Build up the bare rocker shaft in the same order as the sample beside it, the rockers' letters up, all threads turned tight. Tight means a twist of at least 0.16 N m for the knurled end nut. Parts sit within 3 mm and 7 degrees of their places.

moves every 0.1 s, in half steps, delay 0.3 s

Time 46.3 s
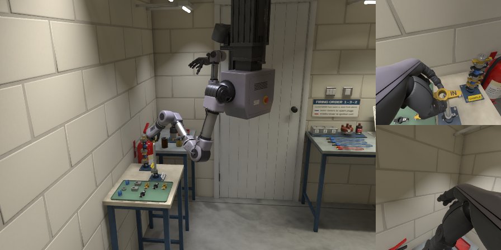C516 R509560797433574500458462582096t515488623i526605624m505606625r484606622l460602603e547610750 L440662702506590543599491505011t514472624i522436625m505455563r488458556l472460551e512660632

L500510500500496500500t505485496r500499500l500499499
L500522500500492500500
L500530500
L499536498500496500500
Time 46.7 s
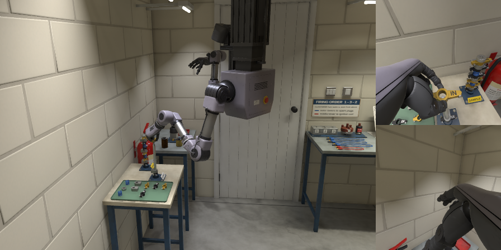C516 R509560797433574500458462582096t515488623i526605624m505606625r484606622l460602603e547610750 L439662702505590543600492505011t514472624i522436625m505455563r488458556l472460551e512660634

L499550498
L500570500
L500586500t502484496
L500594500
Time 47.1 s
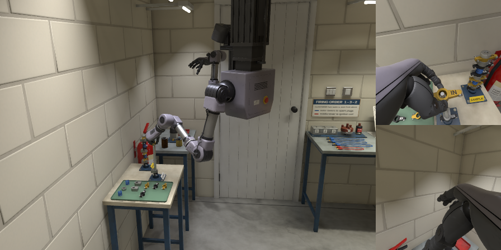C516 R509560797433574500458462582096t515488623i526605624m505606625r484606622l460602603e547610750 L439669702504590544599492509011t516473624i522437625m505455563r488457556l472460550e516661634

L500600500
L500600500
L500596500
L500588500
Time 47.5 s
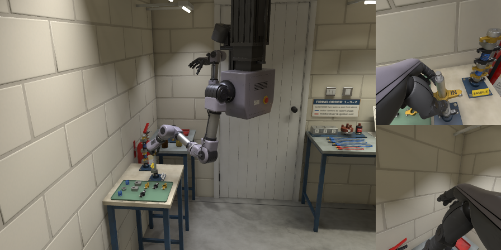C516 R509560797433574500458462582096t515488623i526605624m505606625r484606622l460602603e547610750 L439688702504590543599491509011t515472624i522436625m505455563r488457556l472460550e522662632

L499568498
L500542500
L500520500
hold
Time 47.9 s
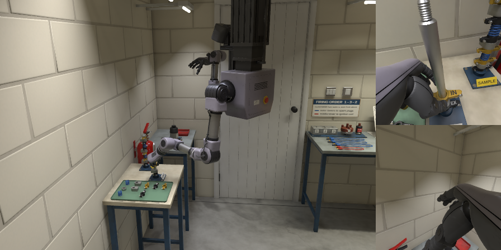C516 R509560797433574500458462582096t515488623i526605624m505606625r484606622l460602603e547610750 L439709702504590544599491509011t515472624i522436625m505455563r488457556l472460550e527662633

hold
hold
hold
hold
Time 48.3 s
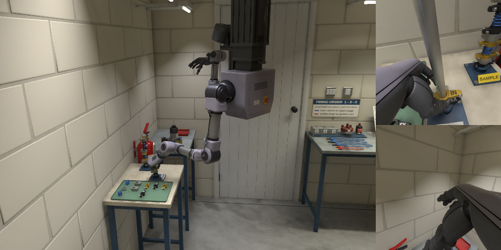C516 R509560797433574500458462582096t515488623i526605624m505606625r484606622l460602603e547610750 L439712702504590544599492509011t515472624i522436625m505455563r488457556l472460550e527663633

hold
L500498500
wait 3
L500502500t501492498i499507498
L500504500t499500500i500501500
Lt500501500i500499500
hold
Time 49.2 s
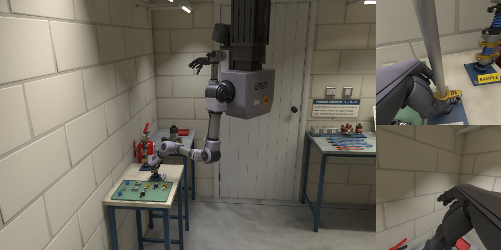C516 R509560797433574500458462582096t515488623i526605624m505606625r484606622l460602603e547610750 L439712702504590544599492509011t515472624i522436625m505455563r488457556l472460550e527663633

Lt501501500i500499500
hold
L499500498t500505500i500495500m500500501
L498498494t501508500i501492500m500501505r500502504l500501504
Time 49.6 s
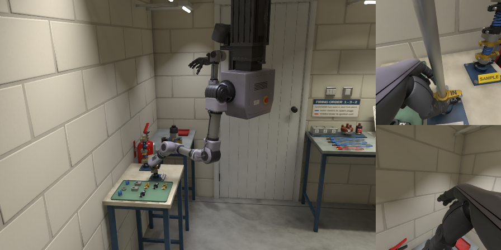C516 R509560797433574500458462582096t515488623i526605624m505606625r484606622l460602603e547610750 L439712702504590544599492509014t514474624i522434625m505455563r488457556l472460550e527663633

L494494477500504500500t500510500i501490500m500502507r500501505
L487490456500506500500m500502508r500501505l500501504
L470494434500506500500i500496500m500500506r500501505l500501504
L449500422502504499500m500499504r500501505l500501504
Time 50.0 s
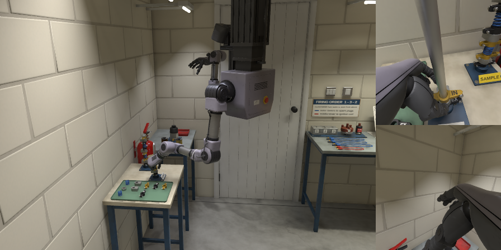C516 R509560797433574500458462582096t515488623i526605624m505606625r484606622l460602603e547610750 L438712701504590544599492508024t515481624i523427626m505456567r488458559l472460553e526662631

L435506418504502499500i500499500r500501504l500501504
L431510420
L432514422502500499500m500500501r500501501l500501501
L430516422503500501500
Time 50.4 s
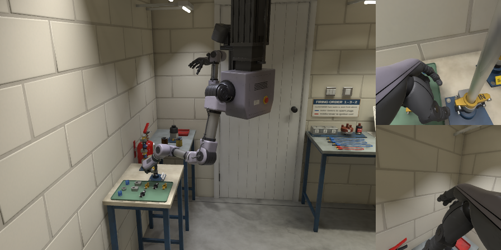C516 R509560797433574500458462582096t515488623i526605624m505606625r484606622l460602603e547610750 L431711687506590544599491505030t515485624i523423626m505457573r489459564l473461558e520659619

L428514423503500501500
L430514422503500501500
L427514421504500499500
L429516420
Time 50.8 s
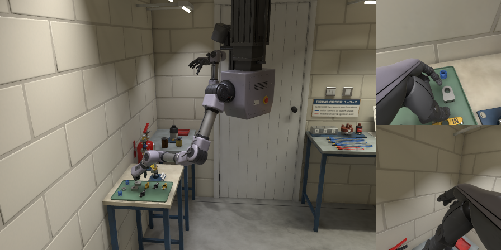C516 R509560797433574500458462582096t515488623i526605624m505606625r484606622l460602603e547610750 L416714671506588546600491504030t515485624i523422626m505456574r489460566l473462559e507652607

L428514423503498501500
L434514427503498501500
L450510445
L464506461500500500500
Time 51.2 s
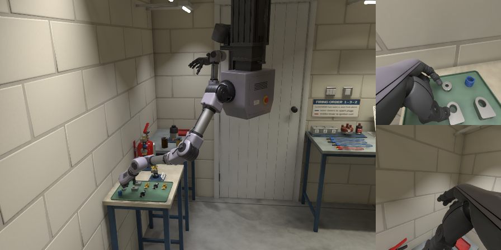C516 R509560797433574500458462582096t515488623i526605624m505606625r484606622l460602603e547610750 L401717654507587548599490504030t515485624i523422626m505456574r489460566l473463559e496644604

L482506478
hold
hold
hold
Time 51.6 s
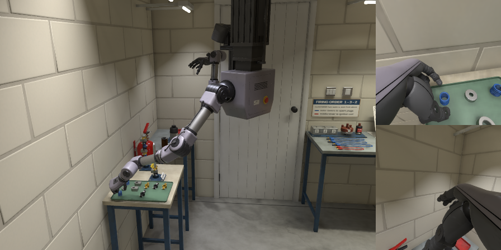C516 R509560797433574500458462582096t515488623i526605624m505606625r484606622l460602603e547610750 L391719643506586550599491504030t515485624i523422626m505456574r489460566l473463559e486640608

hold
hold
hold
hold
hold
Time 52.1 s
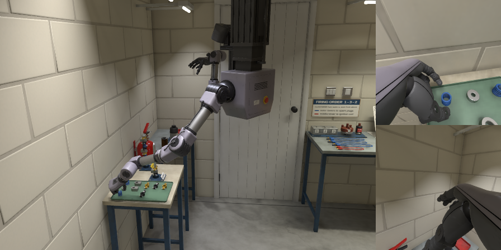C516 R509560797433574500458462582096t515488623i526605624m505606625r484606622l460602603e547610750 L391719643506587549599491504030t515485624i523422626m505456574r489460566l473463559e485640608

L501522508t501496500i500503500
L501540515t500493500i499507500
L501536516t500490500i499510500
L500518506t500489500i499511500
L499506498t500490500i499505500
L500502500t500497500i499505500
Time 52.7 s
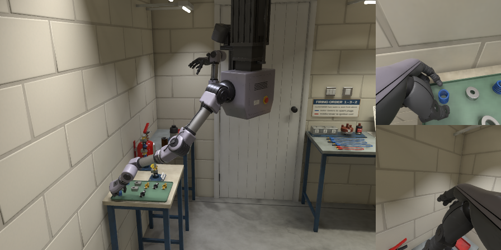C516 R509560797433574500458462582096t515488623i526605624m505606625r484606622l460602603e547610750 L391725645506587550599490504024t515481624i523427626m505456574r489460566l473463559e484641613

Li500504500
Lt501497499i500507498m500500499
Lt501489497i499512496m500500497r500500497l500500498
L500496500t502483495i499515494
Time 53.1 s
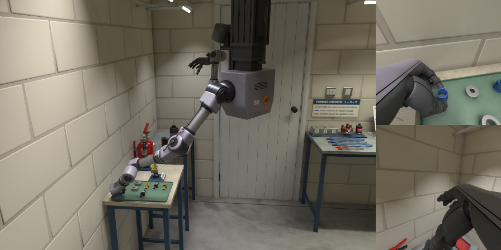C516 R509560797433574500458462582096t515488623i526605624m505606625r484606622l460602603e547610750 L391726645506587549599491504012t515473624i522435626m505456574r489460566l473463559e483641616

L501476502t502483495m500500497r500500497l500500497
L504450505t503483495i499515495m500500497r500500497
L516426518m500500497l500500498
L530408534m500500497r500500497l500500498
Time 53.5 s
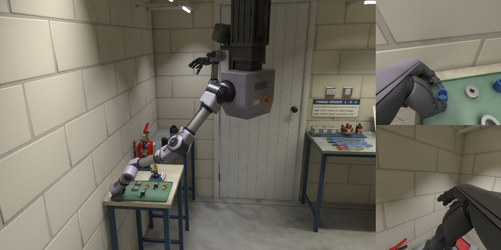C516 R509560797433574500458462582096t515488623i526605624m505606625r484606622l460602603e547610750 L391725646506587549599490504009t514471624i522438625m505456572r489460563l473462557e483641616

L542408549m500500497r500499497l500500498
L546408556
L546412556m500500497r500499498l500499498
L546412554
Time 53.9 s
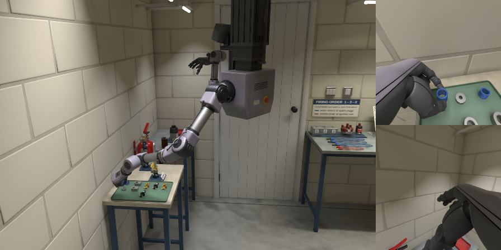C516 R509560797433574500458462582096t515488623i526605624m505606625r484606622l460602603e547610750 L395709650506587549599491505009t513471624i522437625m505456568r489460560l473462555e489639602

L546410556t504484496i499516494m500500497r500499498l500499498
L546412554
L546412554
L546414556m500499499r500499499l500499499
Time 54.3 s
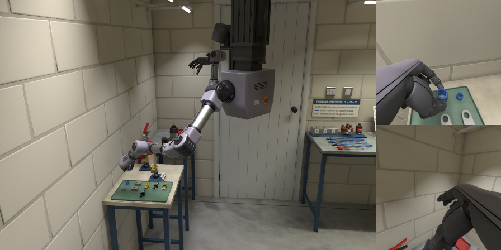C516 R509560797433574500458462582096t515488623i526605624m505606625r484606622l460602603e547610750 L406688664505587549599491505009t513471624i522437625m505456564r488459557l473462552e491630588

L550418561
L554428566
L560444573
L566460579
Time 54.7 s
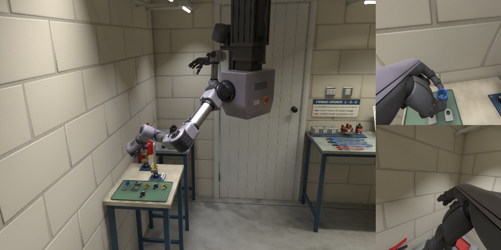C516 R509560797433574500458462582096t515488623i526605624m505606625r484606622l460602603e547610750 L415672674505587549599491505009t514471624i522437625m505456563r488458556l472461551e488624585

L570480582
L568492583
L557500570
L542502549
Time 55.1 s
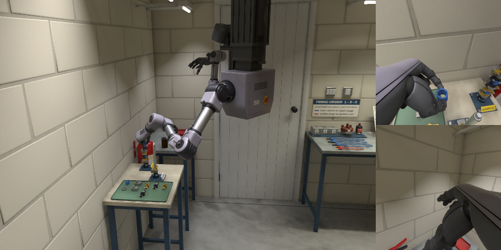C516 R509560797433574500458462582096t515488623i526605624m505606625r484606622l460602603e547610750 L428661689506587550599491505009t514471624i522437625m505455562r488457555l472460551e493639597

L520502523
hold
hold
hold
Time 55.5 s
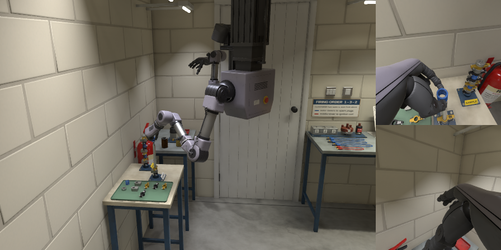C516 R509560797433574500458462582096t515488623i526605624m505606625r484606622l460602603e547610750 L439660702506587550599491504009t514471624i522437625m505455562r488457555l472460551e509658626

hold
Lt505484495l500499500
hold
L498502501
hold
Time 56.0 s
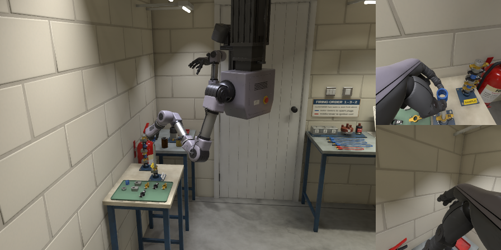C516 R509560797433574500458462582096t515488623i526605624m505606625r484606622l460602603e547610750 L439660702506587549599491504009t514471624i522437625m505455562r488457555l472460551e511659628

hold
hold
L497508499
L497520499
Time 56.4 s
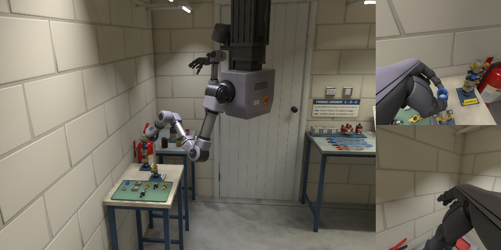C516 R509560797433574500458462582096t515488623i526605624m505606625r484606622l460602603e547610750 L439661702506587549599491504009t515471624i522437625m505455562r488457555l472460551e511659628

L497528499
L500532500
L500542500
L500560500
L500578500
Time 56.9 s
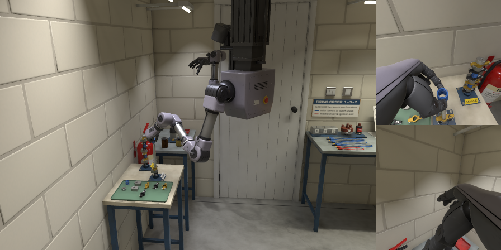C516 R509560797433574500458462582096t515488623i526605624m505606625r484606622l460602603e547610750 L438664702506587549599490504009t515471624i522437625m505455562r488457555l472460551e512659627

L500588500
L500594500
L500592500t502484496i499515495
L500594500
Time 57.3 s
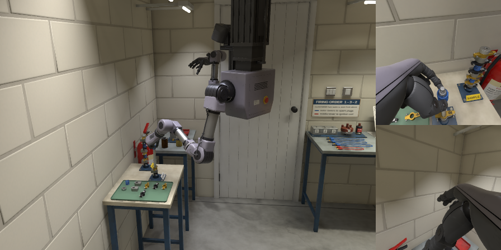C516 R509560797433574500458462582096t515488623i526605624m505606625r484606622l460602603e547610750 L439676702506587549599490504010t516472624i522438625m505455562r488457555l472460551e517660626

L500584500t502483495
L499562498
L499538498
L498518501
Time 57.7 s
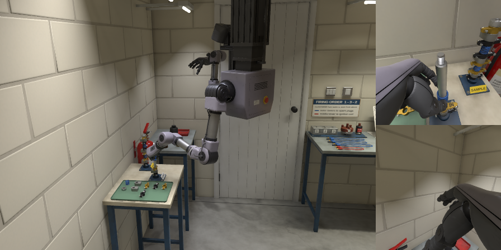C516 R509560797433574500458462582096t515488623i526605624m505606625r484606622l460602603e547610750 L439696702506587549599490504010t515471624i522438625m505455562r488457555l472460551e523661627

hold
L498500501
hold
Lt503487497i499512496
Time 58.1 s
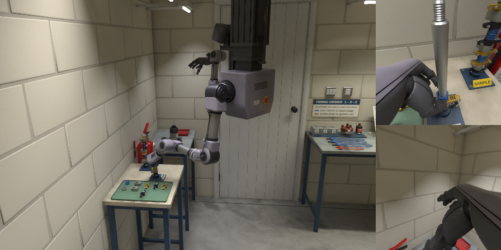C516 R509560797433574500458462582096t515488623i526605624m505606625r484606622l460602603e547610750 L439706702506587549599490504009t514471624i522438625m505455562r488457555l472460551e525662628

L499500498t501496499i500504499
L499502498t500501500i500499500
hold
L500502500i500499500
Lt500501500i500499500
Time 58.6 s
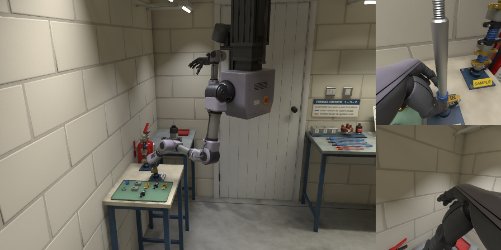C516 R509560797433574500458462582096t515488623i526605624m505606625r484606622l460602603e547610750 L439706702506587550599491504011t514473624i522437626m505455562r488457555l472460551e525662628

Lt500503500i500497500
Lt501507500i501493500m500501503r500501503l500501502
L498498494t501509500i501490500m500501506r500501505l501502505
L497494473t501510500i501489500m500500507r500501506l501503506
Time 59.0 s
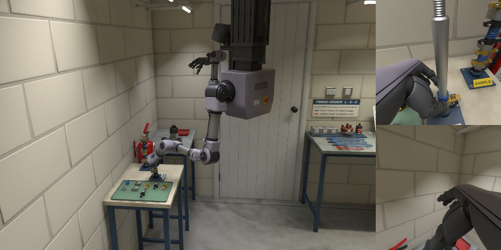C516 R509560797433574500458462582096t515488623i526605624m505606625r484606622l460602603e547610750 L439707702506587549599491504014t514474624i522435626m505455562r488457555l472460551e525662628

L501492451i501492500m500500506r500501506l500502505
L518510429497500499500m500500506r500501505l500501504
L535530415496500499500r500501504
L547546413494500500500
